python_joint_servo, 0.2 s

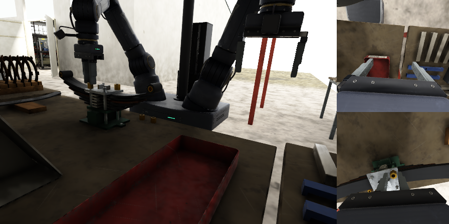R joints -5 27 20 95 -29 71 -136, 450 -120 155, 0 0 -100, -14 -99 0, 27. L joints 11 4 -10 88 -18 81 -19, 376 423 234, 0 0 -100, 0 100 0, 110. Torso joints 443. Base. Camera 914 484 258, -82 -49 -28, -53 85 5
right.servo_j([-0.081, 0.463, 0.352, 1.664, -0.506, 1.233, -2.374])
right.gripper.move(0.027)
left.servo_j([0.194, 0.073, -0.175, 1.541, -0.317, 1.407, -0.335])
left.gripper.move(0.110)
torso.move(0.443)
base.move(0.000, 0.000, 0.000)

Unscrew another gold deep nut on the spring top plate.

right.servo_j([-0.113, 0.458, 0.307, 1.670, -0.487, 1.221, -2.153])
